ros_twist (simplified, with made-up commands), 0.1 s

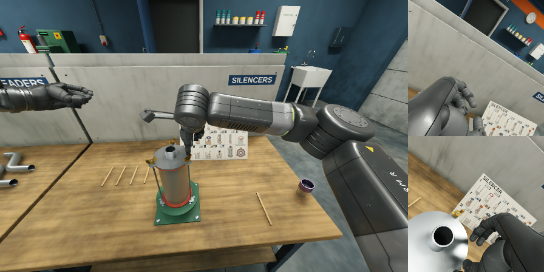R 497 13 317, 1 1 -100, 100 0 1, 32, tips 17 23 125, 24 70 126, 6 70 125, -10 41 65, -21 39 60. L 592 313 469, 32 -88 -34, -94 -34 0, 7, tips 18 -31 107, 18 -63 108, 7 -44 74, -10 -40 66, -22 -39 59. Base. Head -5 31. Camera 109 -5 628, 82 -8 -56, -9 -100 1

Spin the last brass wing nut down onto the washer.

right_twist: {linear: {x: -0.084, y: -0.027, z: 0.001}, angular: {x: 0.00, y: 0.00, z: 0.00}}
right_gripper: {position: 0.031}
right_thumb: {thumb_x: 0.000, thumb_y: 0.011, thumb_z: -0.004}
right_index: {index_x: 0.000, index_y: 0.000, index_z: 0.000}
right_middle: {middle_x: 0.000, middle_y: 0.000, middle_z: 0.000}
right_ring: {ring_x: 0.000, ring_y: 0.000, ring_z: 0.000}
right_little: {little_x: 0.000, little_y: 0.000, little_z: 0.000}
left_twist: {linear: {x: 0.000, y: 0.000, z: 0.000}, angular: {x: 0.00, y: 0.00, z: 0.00}}
left_gripper: {position: 0.007}
left_thumb: {thumb_x: 0.000, thumb_y: 0.000, thumb_z: 0.000}
left_index: {index_x: 0.000, index_y: 0.000, index_z: 0.000}
left_middle: {middle_x: 0.000, middle_y: 0.000, middle_z: 0.000}
left_ring: {ring_x: 0.000, ring_y: 0.000, ring_z: 0.000}
left_little: {little_x: 0.000, little_y: 0.000, little_z: 0.000}
cmd_vel: {linear: {x: 0.000, y: 0.000}, angular: {z: 0.00}}
head: {pan: 0.00, tilt: 0.00}
